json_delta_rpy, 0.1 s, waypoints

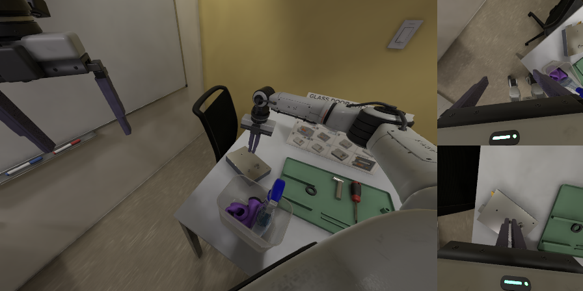R 537 -370 112, -1 1 -100, -77 -64 0, 8. L 465 121 407, 0 0 -100, 0 -100 0, 128. Base. Head -23 43. Camera 146 -32 596, 67 -29 -68, -39 -92 0

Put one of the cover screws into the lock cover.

{"right": {"position": {"x": 40.9, "y": 26.5, "z": -26.7}, "rotation": {"roll": -0.2, "pitch": -0.5, "yaw": 0.5}, "grip": 0.00}, "left": {"position": {"x": 0.0, "y": 0.1, "z": 0.0}, "rotation": {"roll": -0.1, "pitch": 0.1, "yaw": 0.0}}, "base": {"forward": -0.1, "left": 0.0, "turn_left": 0.0}, "head": {"pan": 0.6, "tilt": -0.1}}
